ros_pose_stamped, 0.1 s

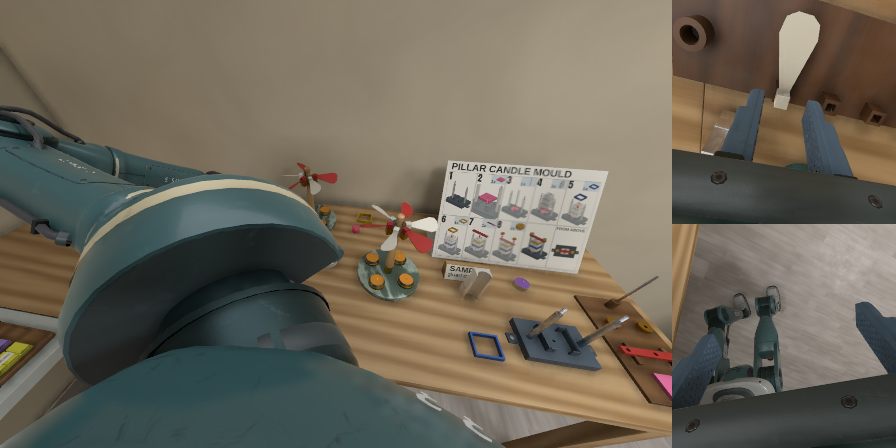R 411 -301 1296, 0 0 -100, 0 -100 0, 110. L 56 608 873, 0 0 -100, -81 59 -1, 32. Base. Head 61 41. Camera 71 74 1360, 37 66 -65, 87 -49 0
right_pose: {position: {x: 0.4107, y: -0.3014, z: 1.2959}, orientation: {x: -1.000, y: 0.000, z: 0.000, w: 0.000}}
right_gripper: {position: 0.1100}
left_pose: {position: {x: 0.0556, y: 0.6084, z: 0.8731}, orientation: {x: -0.452, y: 0.892, z: -0.003, w: 0.000}}
left_gripper: {position: 0.0324}
base: {forward: 0.0000, left: 0.0000, turn_left: 0.000}
head: {pan: 1.061, tilt: 0.711}

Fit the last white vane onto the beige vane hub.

right_pose: {position: {x: 0.4107, y: -0.3013, z: 1.2959}, orientation: {x: -1.000, y: 0.000, z: 0.000, w: 0.000}}
left_pose: {position: {x: 0.0569, y: 0.6088, z: 0.8571}, orientation: {x: -0.450, y: 0.893, z: -0.003, w: 0.000}}
left_gripper: {position: 0.0224}
base: {forward: 0.0000, left: -0.0001, turn_left: 0.000}
